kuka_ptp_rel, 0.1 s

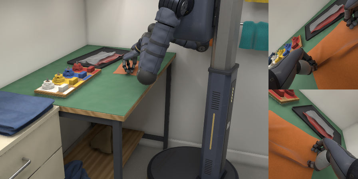R joints 8 22 -25 115 13 -78 20, 471 -149 16, -4 -1 -100, 98 21 -4, 37, tips 15 21 124, 21 71 125, 4 74 125, -12 73 122, -27 74 109. L joints 12 16 -55 120 -16 -99 65, 397 53 19, 1 0 -100, -98 -22 -1, 0, tips 14 -39 126, 21 -51 126, 3 -50 126, -13 -47 121, -28 -49 109. Torso joints 726. Base. Camera -512 1481 596, 49 -79 -38, -85 -53 0

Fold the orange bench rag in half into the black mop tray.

R: PTP_REL {A1 0.13, A2 -0.05, A3 -0.01, A4 -0.14, A5 0.03, A6 0.01, A7 -0.03}
R: GRIP(50.9)
